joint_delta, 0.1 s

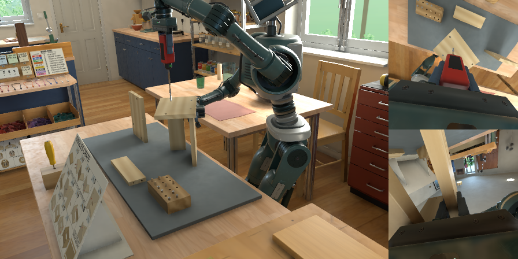R joints 26 36 -54 103 -48 40 91, 377 32 192, 0 100 0, -100 0 1, 18. L joints 134 24 -104 74 -53 106 86, 459 131 518, 0 1 -100, 58 -81 -1, 42. Torso joints 441. Base. Camera 311 1535 737, 4 -93 -37, -100 -2 -5

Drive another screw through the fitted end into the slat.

R504502497503497498505482 L491414510436518493539490 B500500500
